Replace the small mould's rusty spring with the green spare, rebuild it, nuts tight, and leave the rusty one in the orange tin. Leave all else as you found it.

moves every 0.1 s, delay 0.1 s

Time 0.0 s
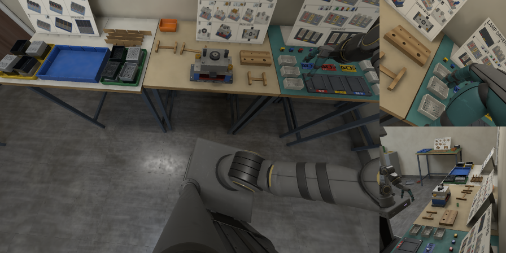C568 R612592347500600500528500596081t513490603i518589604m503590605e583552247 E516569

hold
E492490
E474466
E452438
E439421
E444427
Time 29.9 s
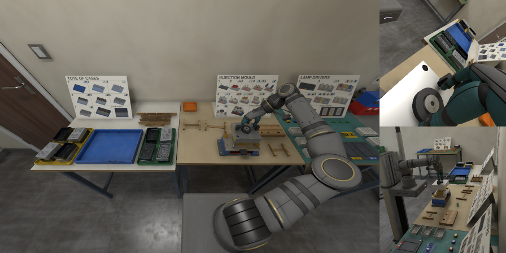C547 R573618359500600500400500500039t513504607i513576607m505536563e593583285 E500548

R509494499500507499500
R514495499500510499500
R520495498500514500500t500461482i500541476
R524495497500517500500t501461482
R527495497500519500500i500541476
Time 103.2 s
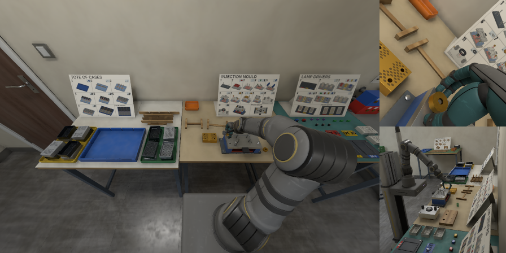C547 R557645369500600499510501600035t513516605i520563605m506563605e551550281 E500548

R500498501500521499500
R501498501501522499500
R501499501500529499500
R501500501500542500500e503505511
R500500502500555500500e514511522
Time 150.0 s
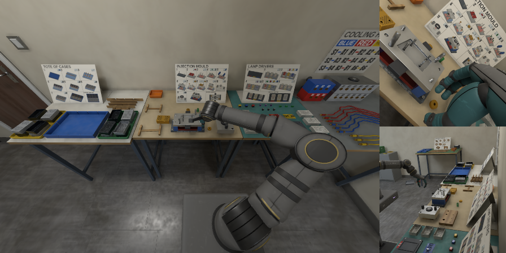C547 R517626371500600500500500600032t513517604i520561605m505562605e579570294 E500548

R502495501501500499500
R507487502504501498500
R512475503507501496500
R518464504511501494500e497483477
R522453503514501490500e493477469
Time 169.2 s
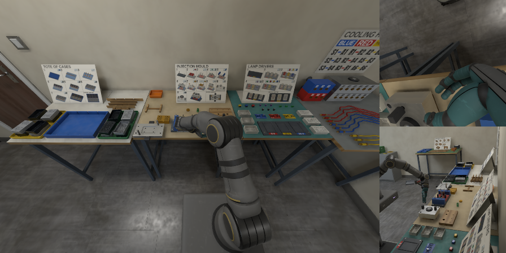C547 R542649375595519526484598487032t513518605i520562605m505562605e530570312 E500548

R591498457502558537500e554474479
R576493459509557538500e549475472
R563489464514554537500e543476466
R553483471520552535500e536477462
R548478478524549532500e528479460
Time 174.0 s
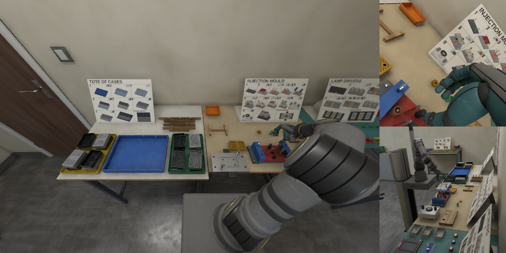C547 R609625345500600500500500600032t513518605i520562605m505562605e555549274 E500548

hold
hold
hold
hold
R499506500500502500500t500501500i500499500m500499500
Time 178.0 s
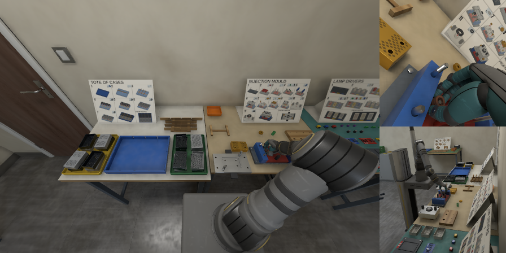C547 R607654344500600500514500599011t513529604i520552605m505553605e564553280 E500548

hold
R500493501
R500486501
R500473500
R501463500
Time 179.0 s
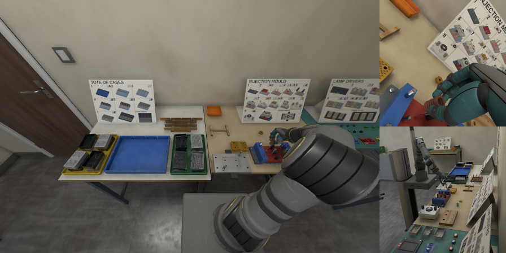C547 R605627348500600501514499599010t513529604i520551605m506552605e552548274 E500548

R467479553505498499500
R461493562506498499500
R459498565506498499500
R458500566507498500500
R458501566507499500500
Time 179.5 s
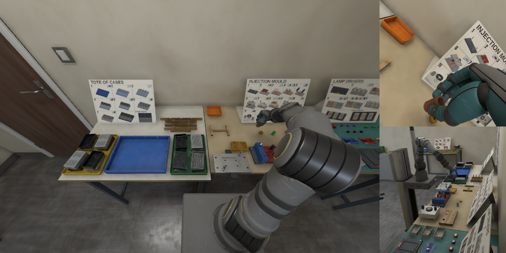C547 R589622374501600508511492599010t513529604i520551605m506552605e552550280 E500548

R458501566507499500500
R459501566507498499500
R459501566507498499500
R459501566507498499500
R459501566507498499500
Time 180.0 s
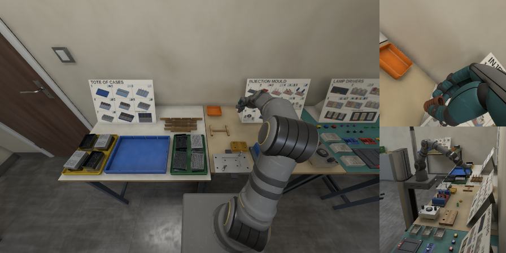C547 R571622402502598518509482598010t513529604i520551605m506552605e550557297 E500548

R459501566507498499500
R459501565507498500500
R460503564507499500500
R463513559507499500500
R468525551506499499500
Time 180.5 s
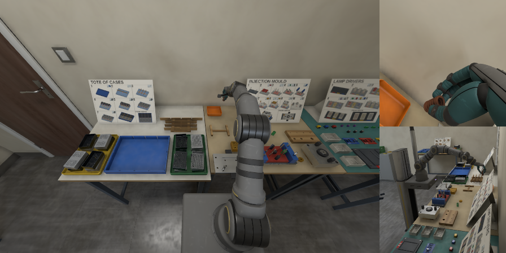C547 R554623431501596526506474596010t513529604i520551605m506552605e543575316 E500548

R478540534
R488549519503499499500
R497553507
R500551502
R501540500
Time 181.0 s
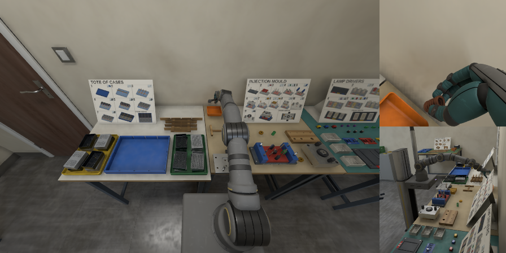C547 R548643440502595530505470595010t513529604i520551605m506552605e541591324 E500548

R501528500
R501515500
hold
hold
hold
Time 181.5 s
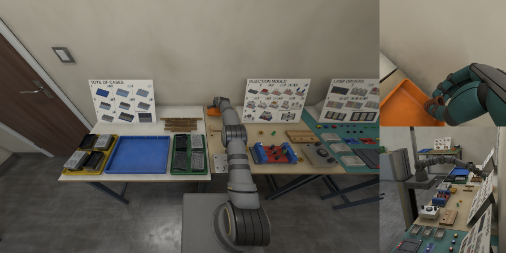C547 R548650440502595530505470595010t513529604i520551605m506552605e541595325 E500548

hold
hold
R501499499
hold
Rt500509497i499496499m499494497
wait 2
R500505500
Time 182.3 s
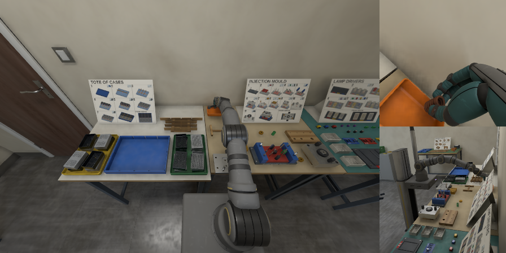C547 R548650440502595530505470595010t513529604i520551605m505552605e542594325 E500548

R500512501
R500518501
R501519501
R501519500
R500516499t500507498i500497499m500496498
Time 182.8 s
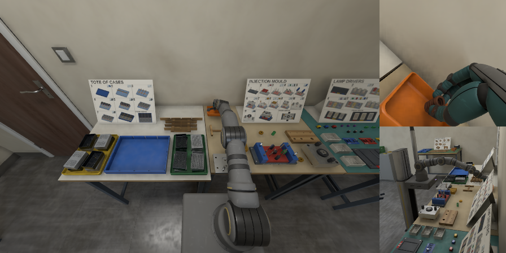C547 R548657440502595530505470595010t513529604i520551605m505552605e542599326 E500548

R500510499t500502500i500499500m500499500
Rt500499500i500501500m500501500
Rt500499500i500502500m500501500
Rt500498500i500502500m500502500
Rt500498500i500503500m500502500
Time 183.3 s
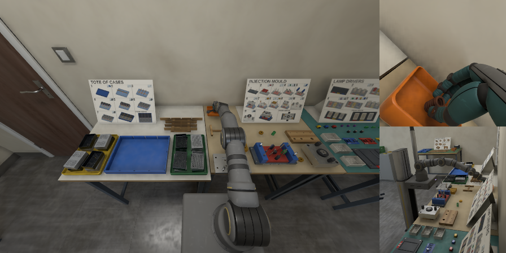C547 R548660440502595530505470595014t513527604i520553605m505554605e542600326 E500548

Rt500496500i500504500m500504500
Rt500496500i500504500
Rt500496500
hold
Ri500501500m501501500
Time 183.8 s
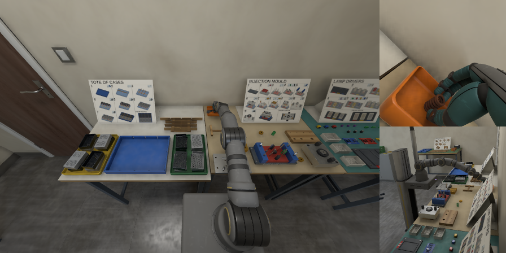C547 R548660440502595530505470595023t512522604i520557605m505557605e542600326 E500548

Rt500499500
hold
hold
R500493500
R501485500
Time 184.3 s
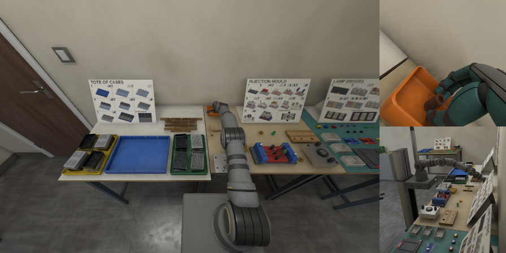C547 R548659440502595530505470595024t512521604i520558605m506558605e542600326 E500548

R502470497
R506460491499501501500t500497500i500503500m500503500
R516461474498503501500t500496500
R527470456496505501500i500503500
R534482441494506502500
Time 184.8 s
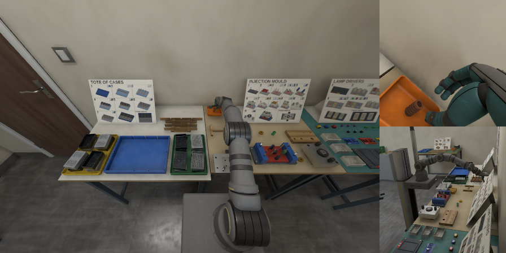C547 R552645433502596529508471595030t512518604i520561605m506561605e543583321 E500548

R538490434493507502500
R540495432493507502500
R543496433493508501500
R548497438493508502500
R553498443493508502500
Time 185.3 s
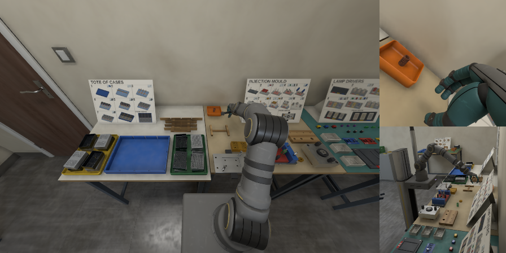C547 R570642404503598520519480596031t512517604i520561605m506561605e552562303 E500548

R561500451492507502500
R566501458492507502500
R572503468493507502500
R575504476494507501500
R577505484494506501500
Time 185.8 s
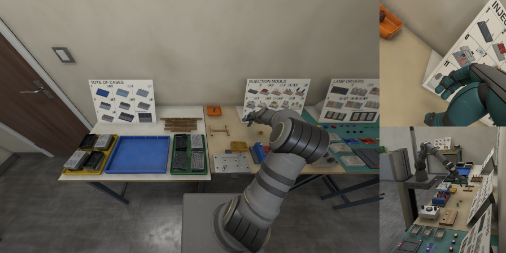C547 R598643387501600510530490595031t512517604i520561605m506561605e564560295 E500548

R578505490495506501500
R579506493495506501500
R577507494496506501500
R569511495496505501500
R557515496497504500500
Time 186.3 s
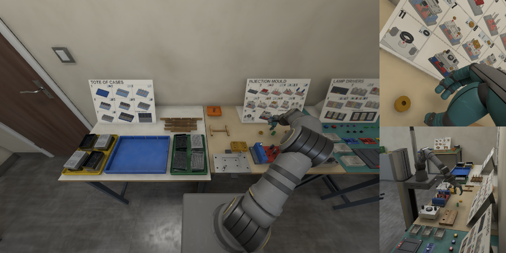C547 R632646383499600502538498592031t512517604i520561605m506561605e578574299 E500548

R537518498498503500500
R519518499
R506512500
hold
hold
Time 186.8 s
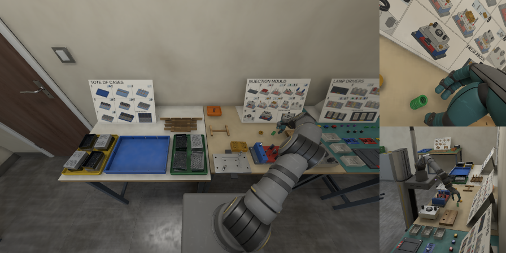C547 R642652382499600500540500591031t512517604i520561605m506561605e583583302 E500548

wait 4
R499500500
hold
hold
hold
R497504503
R494508506
R493515507499500499500
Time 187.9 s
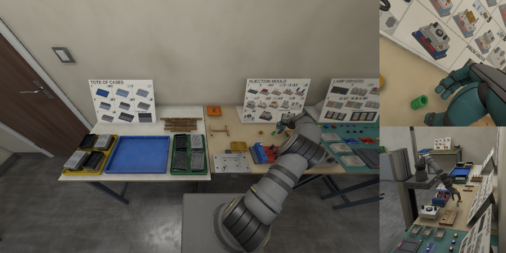C547 R641653382499600500540500591031t512517604i520561605m506561605e582584302 E500548

R495518506
R498518503
R499515502
R500509500
R499505500
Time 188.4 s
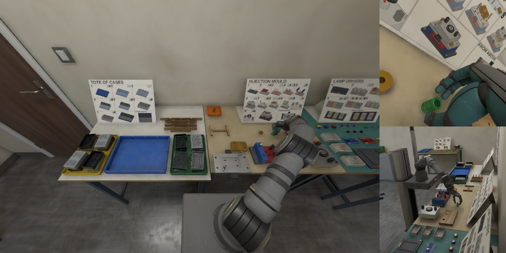C547 R639660384500600499541500591031t512517604i520561605m506561605e583587304 E500548

hold
Rt500503500i500497500m500498500
Rt500509500i500492500m500492500
Rt500512500i500488500m500489500
Rt500511500i500489500m500489500
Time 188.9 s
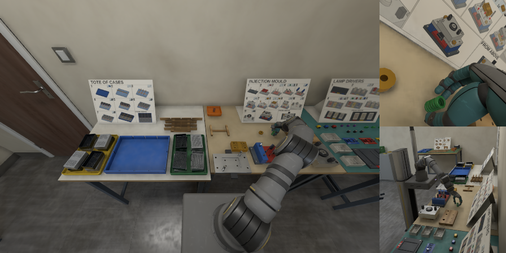C547 R639661384500600499540500591023t512522604i520557605m506557605e583587304 E500548

Rt501503499i499498499m500499499
Rt501507498i499497499m499498499
Rt501510496i499497498m499497498
hold
Rt500505499
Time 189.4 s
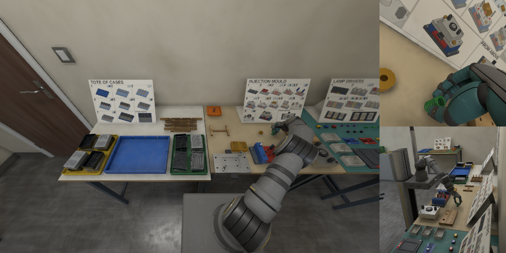C547 R639661384500600499540500591010t513529604i520551605m505552605e583587304 E500548

hold
hold
R500493500
R500485500
R500471500
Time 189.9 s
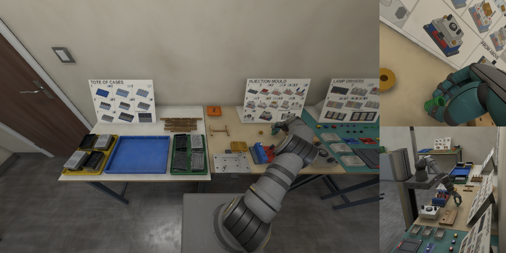C547 R639660384500600499541500591011t513528604i520551605m505552605e582586304 E500548

R500459500
R500448500
R499443500
R498440497
R494441492500499500500
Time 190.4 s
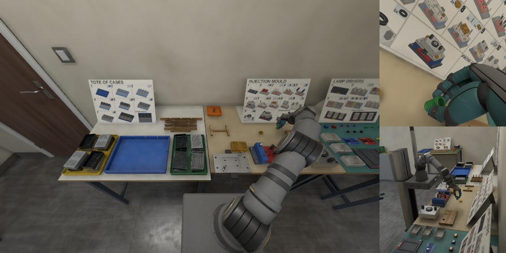C547 R639640384500600500540500591011t513528604i520551605m505552605e579578302 E500548

R483450479500496500500
R471463465500493500500
R461479452500490501500t499506498
R455491445500489501500t499507498
R453498442500488501500t499508497
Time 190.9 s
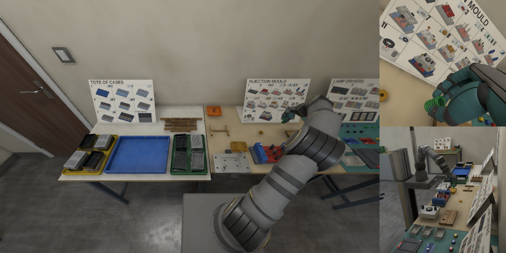C547 R629623371501600500533499595011t512528604i520551605m505552605e570559287 E500548

R452502442500488501500t500509497i499496499m500496498
R455510446499489501500m500495498
R461521452499490501500
R472535466499493501500
R483545480
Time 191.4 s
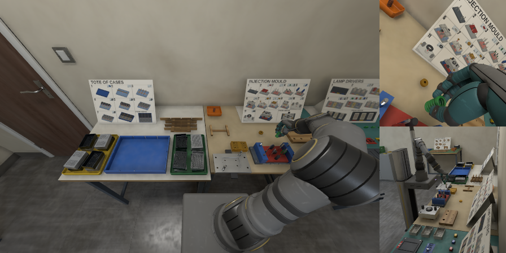C547 R610627348500600501517499599010t511529604i520551605m505552605e556549272 E500548

R493546491499498500500
R498541497
R499531499
R500523500
R500513500
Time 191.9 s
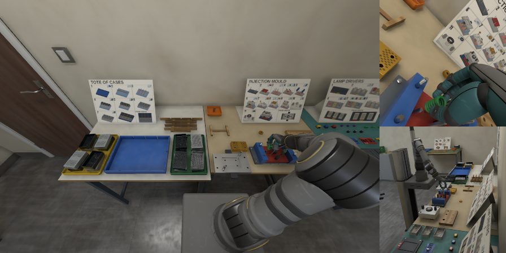C547 R607644344500600500514500599010t511529604i520551605m505552605e562551274 E500548

hold
hold
hold
R499501501
R499504502500499501500
R499510502
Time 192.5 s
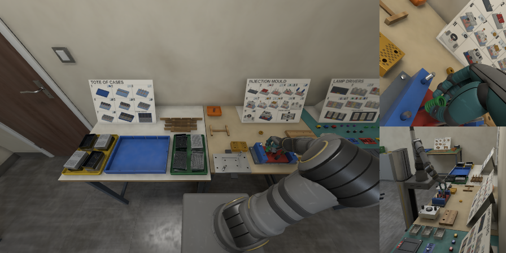C547 R607647344500600500514500599010t511529604i520551605m505552605e564552274 E500548

R500515501
R500517500e509505505
R500516500t500506498i500497499m500496499
R500511501t500502500i500499500m500499500
Rt500499500i500501500m500501500
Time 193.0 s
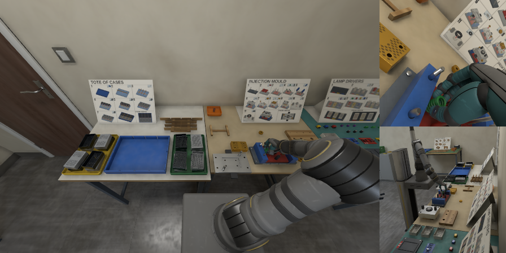C547 R607653345499600500513500599010t511529604i520551605m505552605e568554276 E500548

Rt500499500i500502500
Rt500499500i500502500m500502500
Rt500498500i500503500m500503500
Rt500494500i500505500m500505500
Rt501494500i500505500
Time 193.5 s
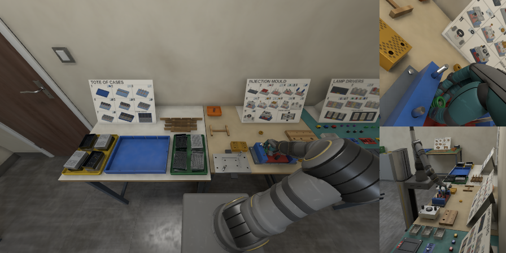C547 R607654345499600500514500599016t511526604i520554605m505555605e568554276 E500548

hold
Ri500502500
R500500500t501499500
hold
Rm501501500
Ri500501500
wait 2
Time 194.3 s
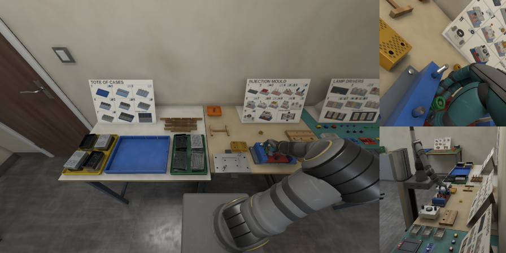C547 R607654345499600500514500599026t513520604i520559605m506559605e568554276 E500548

R500493501
R500486501
R500475500
R500466500
R496455504
R490449509t500497500i500502500m500502500
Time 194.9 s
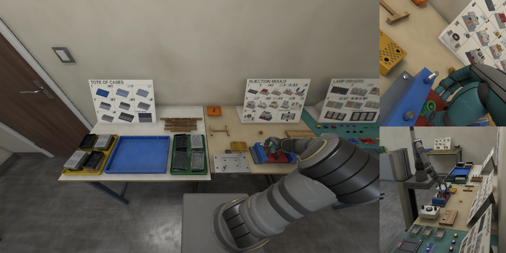C547 R607645345500600500513500599026t513520604i520559605m506559605e560550274 E500548

R476455520500499500500
R461467530500498500500
R449481540500497500500
R442490544500497500500
R438495541500496500500
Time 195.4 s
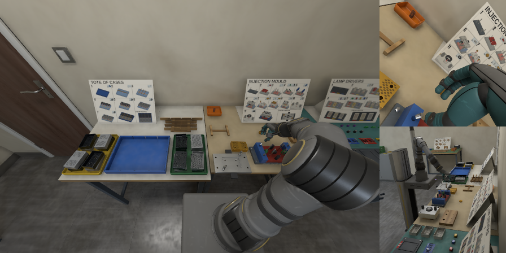C547 R593629356500600500511500599031t512518604i520561605m506561605e551548274 E500548

R434497537
R432497532500497500500
R430497530500497500500
R429497525500497500500
R427497519500497500500
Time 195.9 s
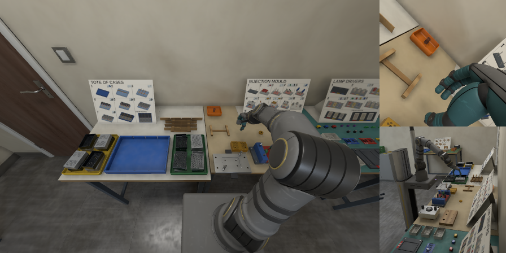C547 R563628371500600500506500600031t512518604i520561605m506561605e546548277 E500548

R426497508500497500500
R427497499501497501500
R433498494501497501500
R442498493
R457498495500498500500
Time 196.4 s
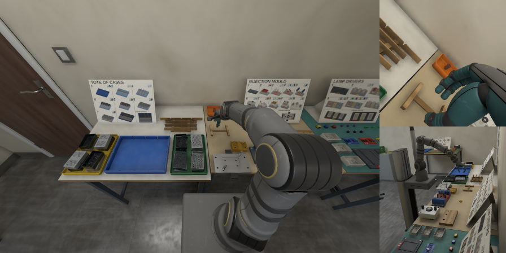C547 R532627373500600500501500600031t512518604i520561605m506561605e540547276 E500548

R472499497
R486499499
R494500500
hold
hold
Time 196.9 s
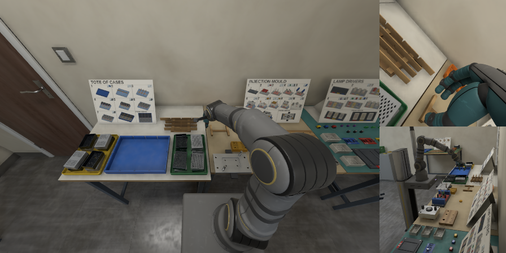C547 R522626372501600500500500600031t512518604i520561605m506561605e539547276 E500548

hold
hold
hold
hold
R502500501
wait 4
B499499500
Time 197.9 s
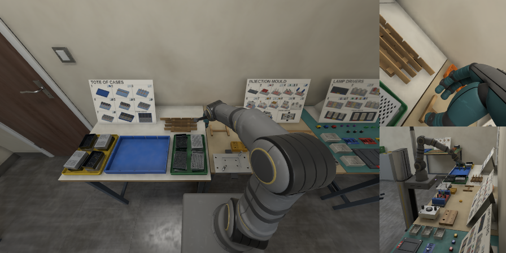C547 R522626372500600500500500600031t512518604i520561605m506561605e539547276 E500548

B497494500
B494487500
B490479500
B486472500
B483465500
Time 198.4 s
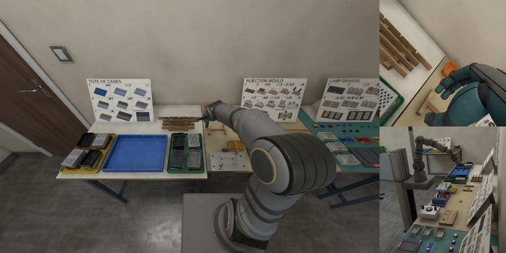C547 R523626372500600500500500600031t512518604i520561605m506561605e539547275 E500548

B480459499
B477453499
B475448500
B473444500
B471440500
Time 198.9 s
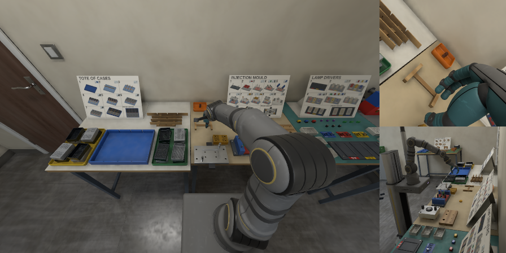C547 R522626372500600500500500600031t512518604i520561605m506561605e539547276 E500548

B469437499
B468435499
B468433500
B468433500
B468433500
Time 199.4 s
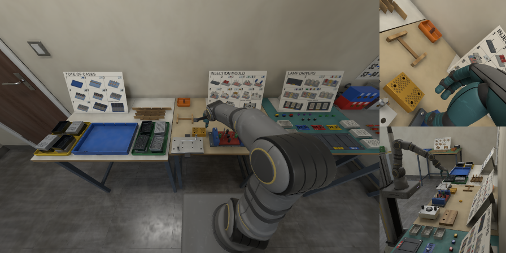C547 R522626372500600500500500600031t512518604i520561605m506561605e539547276 E500548

B468434499
B468436499
B470439500
B472442500
B474446500
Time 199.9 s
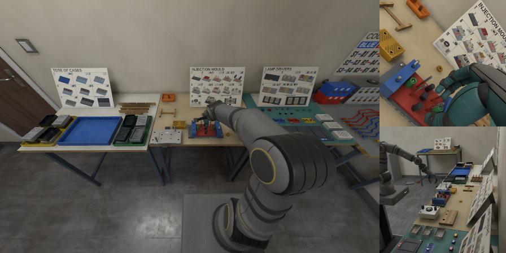C547 R522626372500600500500500600031t512518604i520561605m506561605e539547276 E500548

B476451499
B479457500
B482463500
B485469500
B488476500
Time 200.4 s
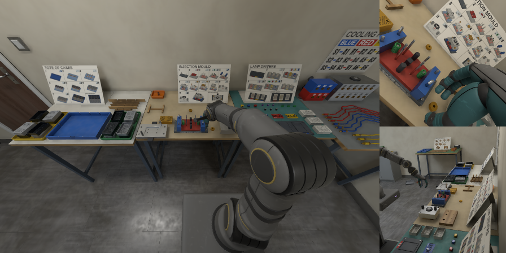C547 R522626372500600500500500600031t512518604i520561605m506561605e538547276 E500548

B492483500
B496490500
hold
hold
hold
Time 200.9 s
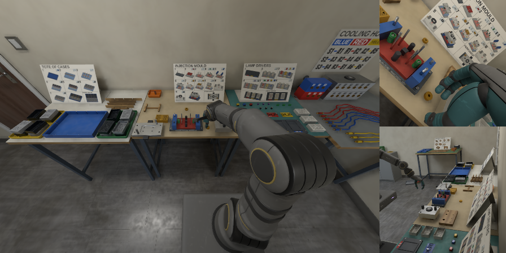C547 R522626372500600500500500600031t512518604i520561605m506561605e539547276 E500548

hold
hold
R500500500500499499500
R496504499498495496500
R489510498495487490500
R480519496492476482500
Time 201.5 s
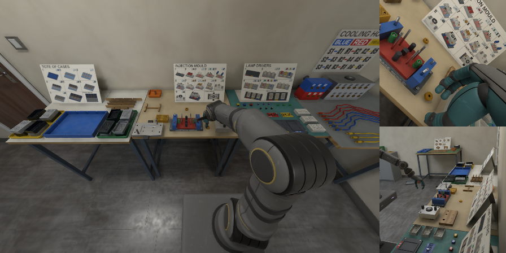C547 R522627372503600499497501600031t512518604i520561605m506561605e539547277 E500548

R472526495490465472500
R465530495489454463500
R459531496489445455500
R452530500490439449500
R444526505494435444500
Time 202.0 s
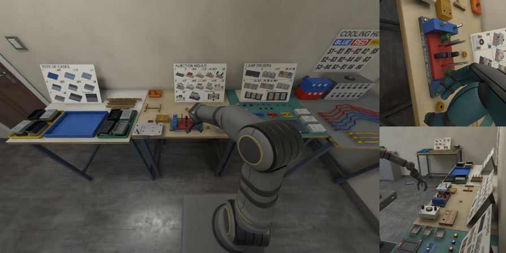C547 R509638370553585502446531578031t513518604i520561605m506561605e534553292 E500548

R434520508499433441500e456535540
R422513508504433440500e450540533
R410507503509436441500e446544524
R402503494515442444500e443547514
R400500482519448449500e444547505
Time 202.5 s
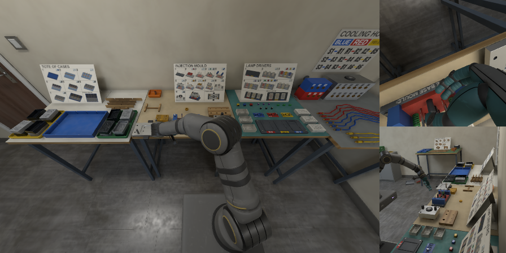C547 R477644375567520571452585521031t513518604i520561605m506561605e512571306 E500548

R404498471522456456500e448545496
R415497464522464464500e455541491
R429497461520471471500e464535488
R446498465517479479500e473528488
R464498473513486486500e482519490
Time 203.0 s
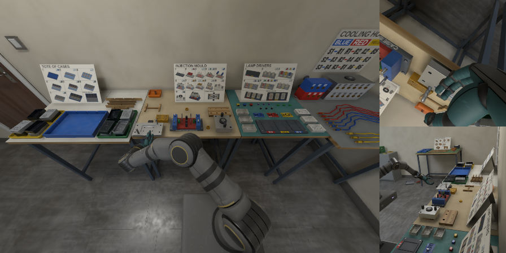C547 R437641363512468594495594532031t513518604i520561605m506561605e494588303 E500548

R481499484508492493500e490511494
hold
hold
hold
hold
